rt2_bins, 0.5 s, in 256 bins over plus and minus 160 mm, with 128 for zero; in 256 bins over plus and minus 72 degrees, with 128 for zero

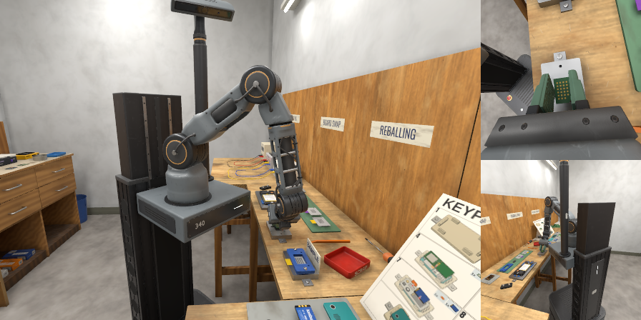R 286 222 44, -53 52 -67, 69 72 1, 26. Base. Camera 678 -438 434, -64 73 -22, 75 66 1

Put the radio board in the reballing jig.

0 128 128 124 128 128 127 190 128 128 128
